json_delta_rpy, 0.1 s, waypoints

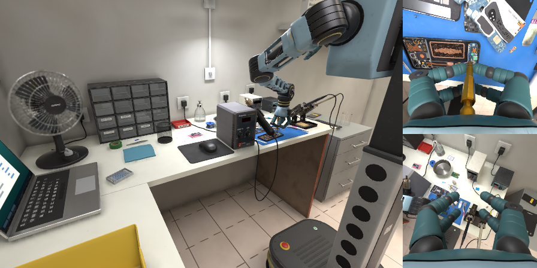R 470 -222 1169, 58 27 -77, 42 -91 0, 35, tips 19 -26 131, 19 26 131, -19 26 131, -19 -26 131. L 399 -26 788, 0 0 -100, 15 -99 0, 5, tips 19 10 109, 19 -11 109, -19 -5 107, -19 6 107. Base. Camera -353 844 1214, 82 -41 -39, -46 -89 -2

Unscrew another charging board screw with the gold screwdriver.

{"right": {"position": {"x": 0.4, "y": -0.2, "z": 0.4}, "rotation": {"roll": 0.1, "pitch": 0.0, "yaw": 0.0}, "thumb": {"thumb_x": 0.0, "thumb_y": 0.2, "thumb_z": 0.0}, "middle": {"middle_x": 0.0, "middle_y": 0.0, "middle_z": 0.1}, "ring": {"ring_x": 0.0, "ring_y": -0.7, "ring_z": -0.2}}, "left": {"position": {"x": 2.9, "y": -6.7, "z": -2.0}, "rotation": {"roll": 0.1, "pitch": 0.0, "yaw": 26.2}, "grip": 0.00, "thumb": {"thumb_x": 0.0, "thumb_y": -5.4, "thumb_z": -3.7}, "index": {"index_x": 0.0, "index_y": 7.9, "index_z": -5.8}, "middle": {"middle_x": 0.0, "middle_y": 5.2, "middle_z": -4.1}, "ring": {"ring_x": 0.0, "ring_y": -5.0, "ring_z": -4.3}}, "base": {"forward": -0.2, "left": 0.2, "turn_left": 0.0}}
